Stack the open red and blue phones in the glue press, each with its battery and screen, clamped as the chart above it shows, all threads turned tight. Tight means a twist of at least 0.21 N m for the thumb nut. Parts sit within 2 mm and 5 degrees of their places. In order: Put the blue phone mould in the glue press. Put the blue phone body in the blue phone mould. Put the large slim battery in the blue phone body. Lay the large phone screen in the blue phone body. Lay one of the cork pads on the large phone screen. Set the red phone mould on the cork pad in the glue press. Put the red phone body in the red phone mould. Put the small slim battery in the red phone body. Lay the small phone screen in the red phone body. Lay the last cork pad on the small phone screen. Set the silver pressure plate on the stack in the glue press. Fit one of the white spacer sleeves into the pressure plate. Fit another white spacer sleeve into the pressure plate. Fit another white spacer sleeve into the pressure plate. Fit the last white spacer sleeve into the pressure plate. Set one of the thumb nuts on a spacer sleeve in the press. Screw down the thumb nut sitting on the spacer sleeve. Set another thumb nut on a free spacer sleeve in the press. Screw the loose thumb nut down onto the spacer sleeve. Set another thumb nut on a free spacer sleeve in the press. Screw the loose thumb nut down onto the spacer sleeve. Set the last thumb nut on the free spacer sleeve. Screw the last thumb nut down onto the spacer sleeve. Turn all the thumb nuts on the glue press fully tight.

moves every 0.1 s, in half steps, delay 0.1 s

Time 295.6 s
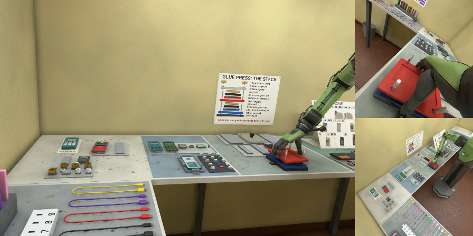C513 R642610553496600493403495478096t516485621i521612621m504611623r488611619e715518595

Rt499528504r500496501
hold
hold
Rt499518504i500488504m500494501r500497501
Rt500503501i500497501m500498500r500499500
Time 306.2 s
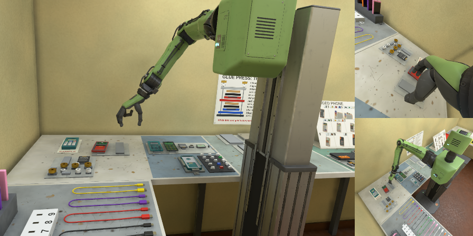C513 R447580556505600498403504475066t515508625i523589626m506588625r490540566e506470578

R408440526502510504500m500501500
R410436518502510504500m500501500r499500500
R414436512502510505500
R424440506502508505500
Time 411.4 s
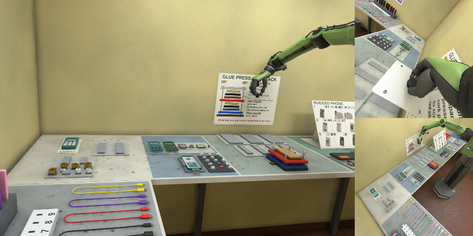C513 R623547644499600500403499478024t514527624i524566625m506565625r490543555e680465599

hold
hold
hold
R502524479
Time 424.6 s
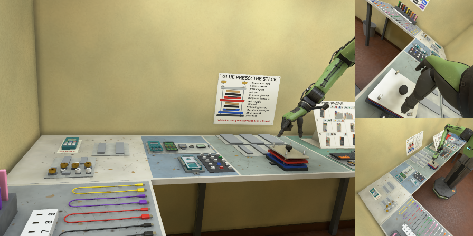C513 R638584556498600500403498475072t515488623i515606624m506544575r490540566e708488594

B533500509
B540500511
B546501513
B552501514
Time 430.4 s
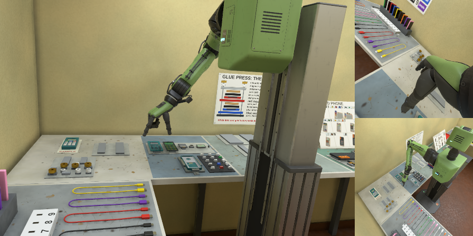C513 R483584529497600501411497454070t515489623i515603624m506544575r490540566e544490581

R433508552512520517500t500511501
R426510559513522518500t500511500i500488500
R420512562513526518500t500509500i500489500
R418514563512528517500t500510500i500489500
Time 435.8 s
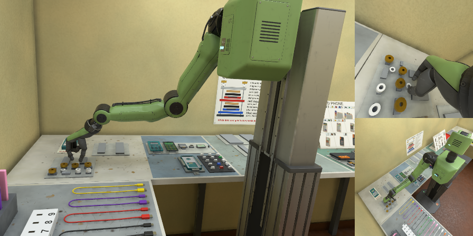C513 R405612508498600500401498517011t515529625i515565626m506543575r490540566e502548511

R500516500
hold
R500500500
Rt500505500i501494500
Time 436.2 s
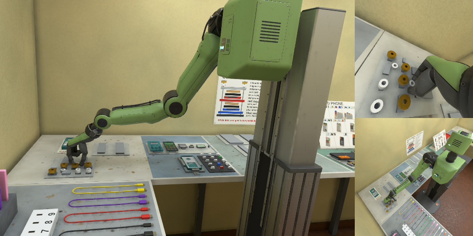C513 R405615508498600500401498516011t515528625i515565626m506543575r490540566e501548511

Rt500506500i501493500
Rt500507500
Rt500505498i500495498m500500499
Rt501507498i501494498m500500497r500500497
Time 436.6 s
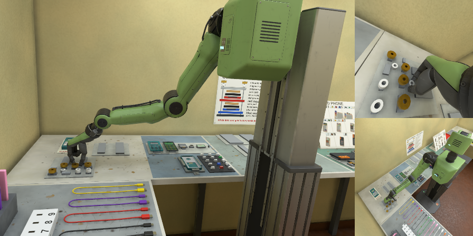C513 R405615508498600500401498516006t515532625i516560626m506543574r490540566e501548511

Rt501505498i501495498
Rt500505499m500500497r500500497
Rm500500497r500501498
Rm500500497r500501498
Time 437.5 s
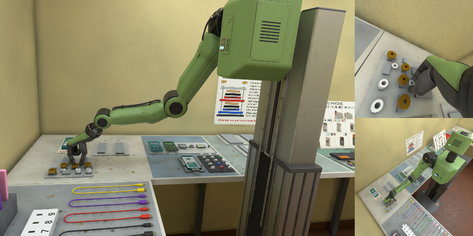C513 R405612507498600500401498517005t515532625i516560625m506544569r490541561e503548512

R522444499500504500500
R545458498
R569474493
R589482493500498500500
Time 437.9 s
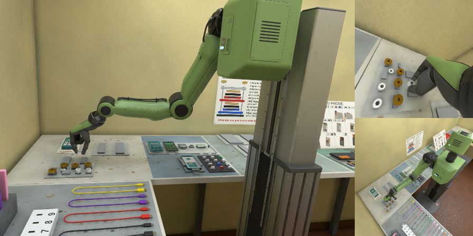C513 R412601507498600500402498519005t515532625i516560625m506544569r490541561e512552515

R600482493500496500500t501506498m500500499
R603482491r500500499
R603482491499496498500t501507498i500495499m500500498
R603484491501494497500
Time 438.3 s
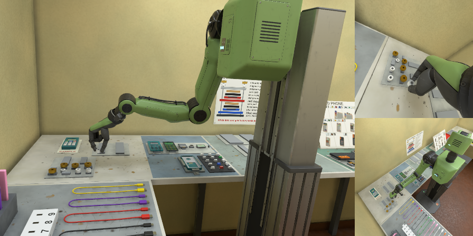C513 R433597506498600500401498517005t515532624i516560626m506544568r490541560e532555521

R604484488499492498500i501494498r500501499
R603484489500490500500
R601484490500490500500
R593484492500490500500
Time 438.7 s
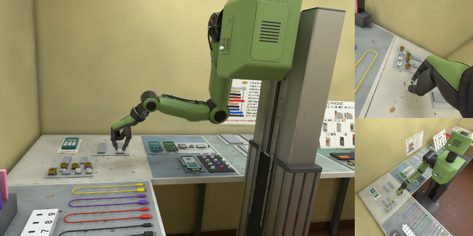C513 R455593504498600500401498511005t515533624i516560625m506544567r490542559e552553527

R580486493499490498500
R565490493499492498500m500500499
R548494494499492498500
R526498495t499497501i499504501m500500507r500498507
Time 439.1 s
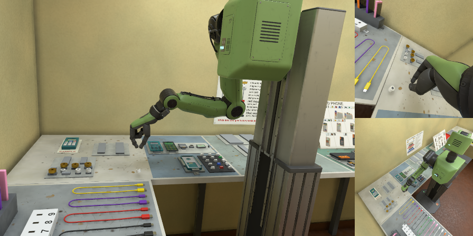C513 R471590503498600500400498505000t516538623i517555624m506544566r490542559e565548532

Rt500501500i499500500m500500506r500498505
Rt500501500i500499500m500500502r500499501
R500500500500500500500m500500497
Rt499497501i499504501m500500503r500500502
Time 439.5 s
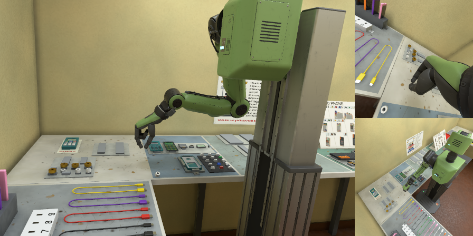C513 R473590503498600500400498503000t516539623i516555624m507544571r490540563e566548532

Rt500501500i500501500m500500503r500500502
Rt499498501i499503501m500500504r500500503
R502502499t500501500i500499500
R515514495500496500500t500498500i500502500
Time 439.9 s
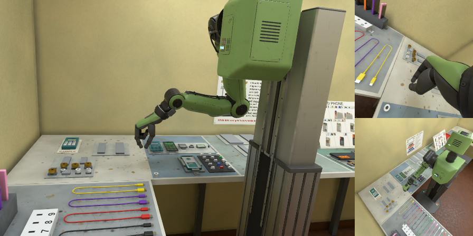C513 R473590503498600500400498503000t515538624i516557625m507543573r490540565e566548532

R533528490500490500500t500494500i500505500
R547540488500486500500t500491501i499508501r500500501
R553544485500486500500i499507501
R546544486500488500500
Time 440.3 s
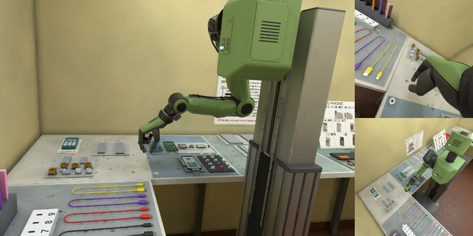C513 R481597501498600500400498495007t515531624i516563625m507543574r490540566e576545529

R535544489500492500500
R521538493500496500500
R510530498500498500500
R504516498
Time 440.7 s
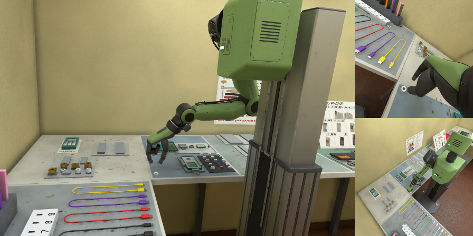C513 R487605499499600500400499490011t515529625i515565625m507543574r490540566e580544526

hold
hold
hold
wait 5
R499514498
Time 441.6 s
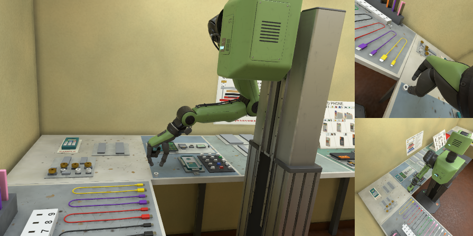C513 R487607499498600500401498490011t515529625i515565625m507543574r490540566e580544526

R499528498
R501532497500498500500
R502532499
R500530500
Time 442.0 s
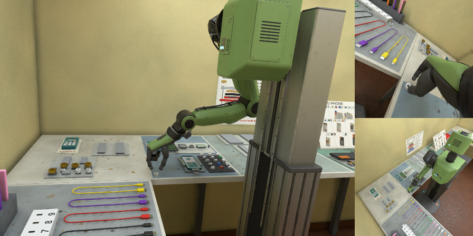C513 R487612499498600500401498489011t515529625i515565625m507543574r490540566e580545523

R500524500
R500514500
hold
hold
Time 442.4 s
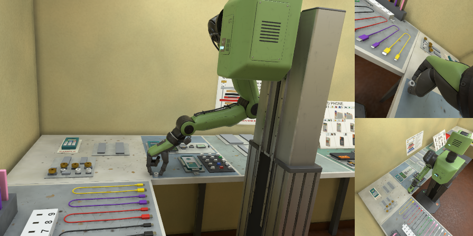C513 R487616499498600500401498489011t515529625i515565625m507543574r490540566e579546522

Rt500506500i500496500
Rt500507500i500495500
Ri500495500
Rt500502499i500498499
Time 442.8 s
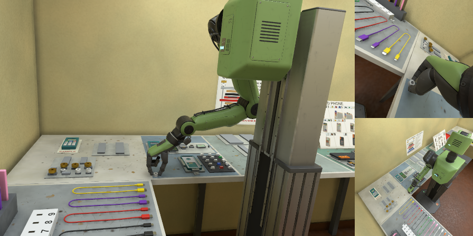C513 R487616499498600500401498489005t515533625i515562626m507543574r490540566e579546522

Rt500506498i501494498m500500499r500500499
Rt500508497i501492497m500500497r500500497
Ri501493498
Rt501507498m500500497r500500497
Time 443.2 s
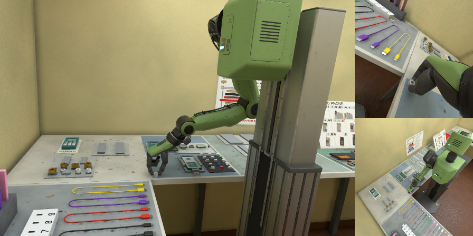C513 R487616499498600500401498489004t515534624i515561625m507544572r490540564e579546522

Rm500500497r500500497
Rm500500497
Rm500500497r500500497
hold
Rm500500497r500501497
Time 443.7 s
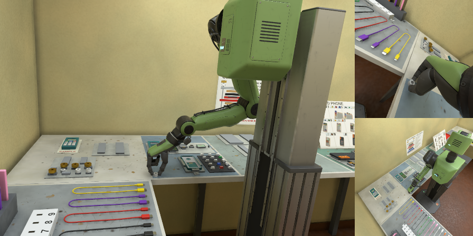C513 R487616499498600500401498489004t515534624i515561625m507544568r490541560e579546522

R500496500
R500472500
R498442501500502500500m500501498r500501499
R488422503500504500500
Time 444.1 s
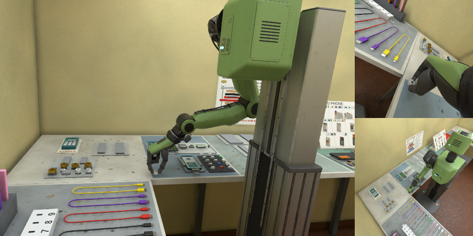C513 R487610499498600500401498490005t515534624i515561625m507544565r490542558e580545524

R475418507500508500500
R455428511500512500500
R444442516500514500500
R446454516500514500500
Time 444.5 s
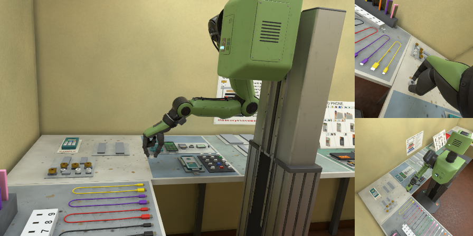C513 R479595501498600500400498497005t515534624i515561625m507545564r490542557e573546530

R457466512500512500500
R477480508500508500500
hold
hold
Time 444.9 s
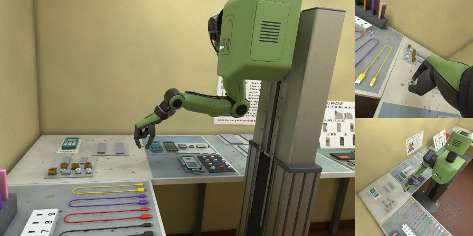C513 R473590503498600500400498504005t515534624i515561625m507545564r490542557e566548532

hold
B498500499
B491500498
R500500500 B481500496
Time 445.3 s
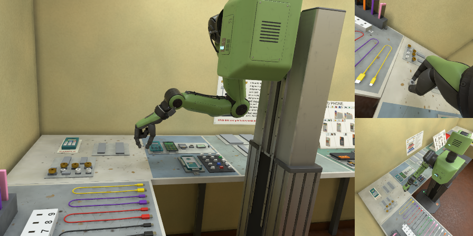C513 R474590503499600500400499504005t515534624i515561625m507545564r490542557e568548532

B471500493
B461500490
B453501488
B446501487
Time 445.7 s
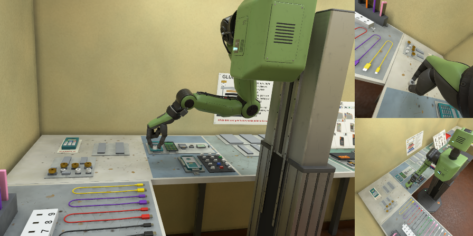C513 R490590508498600500400498506005t515534624i515561625m507545564r490542557e585548535

B440501487
B435501487
B432501485
B430501484
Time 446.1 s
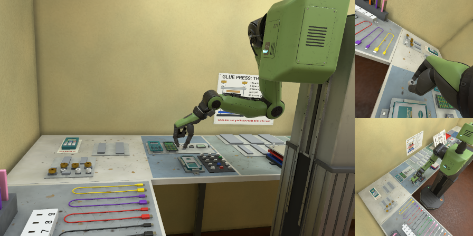C513 R519590516498600500401498510005t515534624i515561625m507545564r490542557e614548539

B430501484
B431501485
B434501486
B438501486
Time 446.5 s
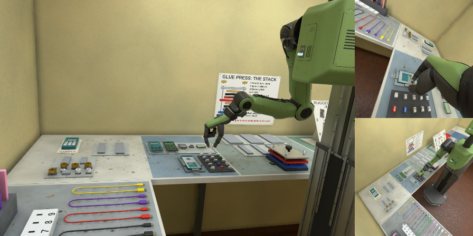C513 R551590524498600500401498515005t515534624i515561625m507545564r490542557e647548542

B444501487
B452501490
B460500492
B469500494
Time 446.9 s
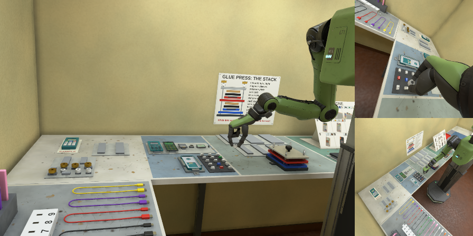C513 R574590528498600500402498518005t515534624i515561625m507545564r490542557e670548543

B478500495
B488500496
B493500496
B487500488
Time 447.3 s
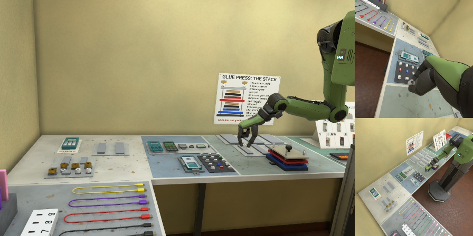C513 R581590529498600500402498519005t515534624i515561625m507545564r490542557e678548543

B474501475
B459502462
Rt502507498 B448502454
R511496500 B441503449
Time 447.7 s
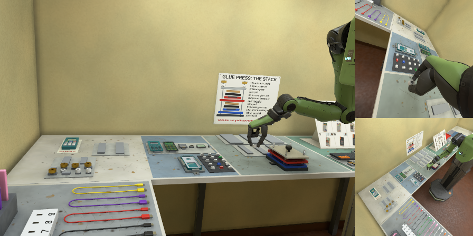C513 R602590537499600500404499529005t515534624i515561625m507545564r490542557e700548541

R502498499 B438503445
B439503446
B443503450
B451502456
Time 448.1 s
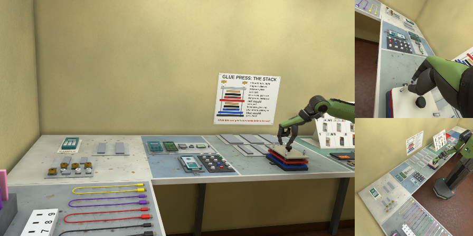C513 R640590546498600501410498544005t516534624i515561625m507545564r490542557e737548534

B462501467
B476501479
B489501490
R492502501
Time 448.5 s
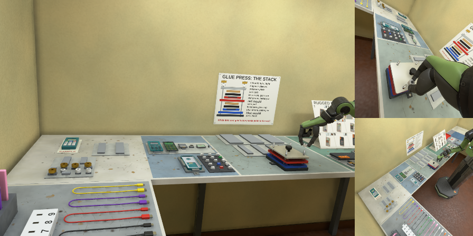C513 R657590547498600501414498550005t516534624i515561625m507545564r490542557e752548529

R494502501
hold
hold
hold
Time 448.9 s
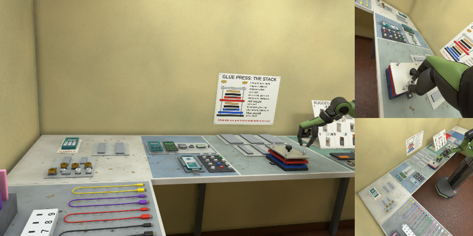C513 R656590547498600501413498550005t516534624i515561625m507545564r490542557e752548529

hold
hold
R501498493500498500500 B500500500
R505496487500496500500
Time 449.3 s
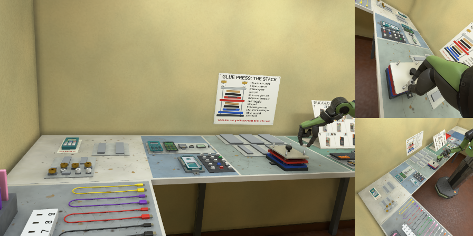C513 R656590547498600501413498550005t516534624i515561625m507545564r490542557e752548528

R505504487500496500500t499507498
R503516492500496500500
R501516497
hold
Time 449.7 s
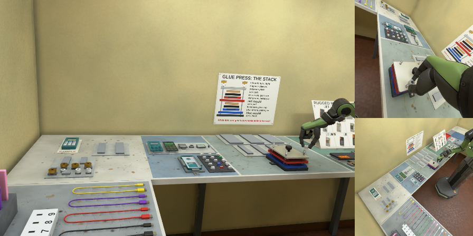C513 R657592545498600501412498547005t515534624i515562625m507545564r490542557e753548526

hold
hold
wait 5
R497500503
R495500504500502500500
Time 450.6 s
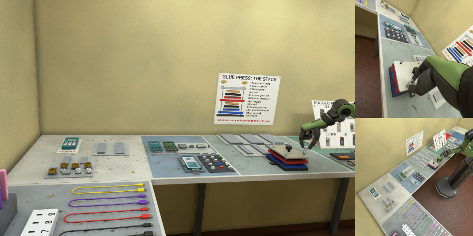C513 R657592545498600501412498547005t515534624i515562625m507545564r490542557e753548526

R495500504
hold
hold
hold
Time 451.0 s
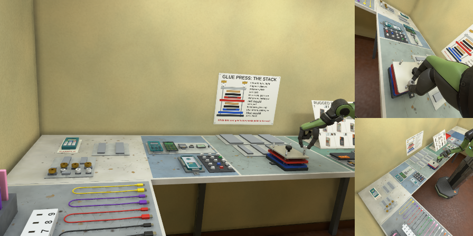C513 R656592546498600501412498548005t515534624i515562625m507545564r490542557e752548527

Rt502507498i501493498
hold
hold
hold
hold
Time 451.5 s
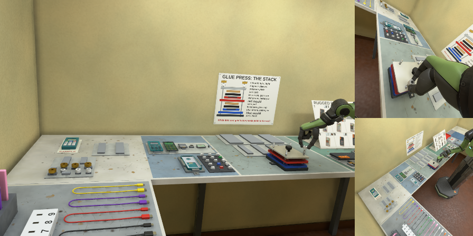C513 R656592546498600501412498548005t516534624i515561625m507545564r490542557e752548527

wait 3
R500502500
R500506500
R502508499t500507498
R502510499
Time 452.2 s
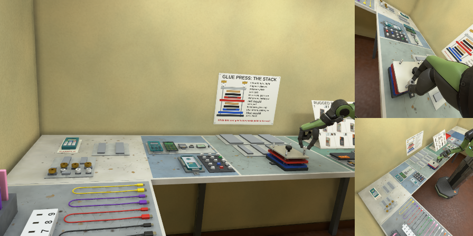C513 R656593546498600501412498548005t516534624i515561625m507545564r490542557e752548526

R500510500
hold
hold
hold
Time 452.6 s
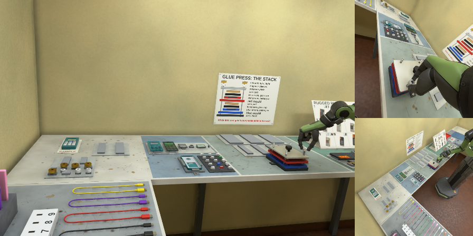C513 R656595546498600500412498548005t516534624i515562625m507545564r490542557e752548526

R500512500500498500500
R500522500
R500526500500498500500
R500522500500498500500
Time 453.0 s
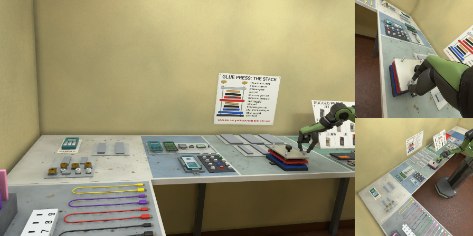C513 R656598546498600501412498547005t516534624i515562625m507545564r490542557e752548525

R499514498
Rt500505499i501494499
Rt500502500i500498500
R500498500t500499500i500501500
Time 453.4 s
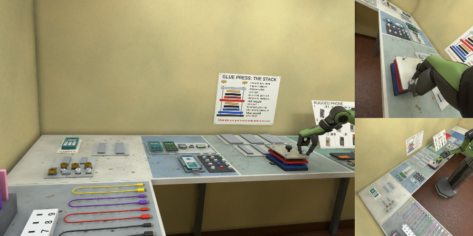C513 R656600546498600500411498546005t516533624i515562626m507545564r490542557e752549524

Rt500498500i500502500
Rt500497500i500503500
hold
Rt500497500i500501500m500500502r500499502
